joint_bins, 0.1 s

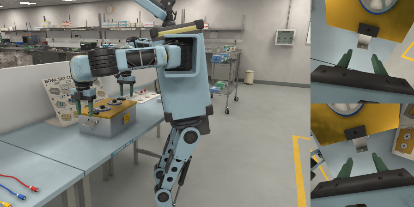R joints 109 51 -117 140 77 -73 22, 277 -203 143, 1 0 -100, 92 -39 1, 58. L joints 99 40 -102 105 86 -79 -48, 440 186 147, 0 0 -100, -92 39 0, 58. Torso joints 507. Base. Camera 128 1250 510, -2 -96 -28, -100 2 1

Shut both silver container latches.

128 128 128 128 128 128 128 135 128 128 128 128 128 128 128 134 128 128 128 128
